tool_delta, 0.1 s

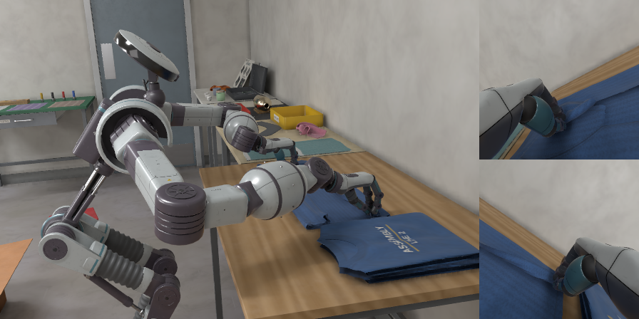R 376 571 1346, 44 89 15, 85 -46 26, 0, tips 21 48 154, 29 62 155, 6 60 154. L 187 565 1789, 41 88 23, -77 47 -44, 0, tips 21 -47 154, 30 -64 155, 6 -60 154. Base. Camera 608, -1 28 96, 100 5 0

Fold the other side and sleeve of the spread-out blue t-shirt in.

R500496501t502516495i500489496m501496498 L499503503499500500500t502482494i499513495m500504498
